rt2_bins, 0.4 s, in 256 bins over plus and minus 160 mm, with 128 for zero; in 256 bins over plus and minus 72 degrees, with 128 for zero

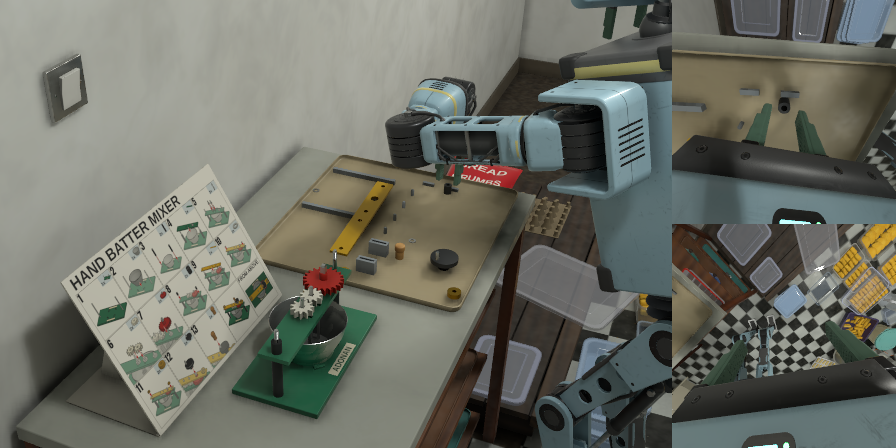R 383 -347 346, 0 0 -100, 0 -100 0, 110. L 500 84 48, -1 2 -100, -96 -29 0, 34. Base. Camera -730 1453 1067, 65 -54 -53, -64 -77 1

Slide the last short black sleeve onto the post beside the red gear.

0 128 128 128 128 128 128 0 128 128 109 128 128 128 175 128 128 128
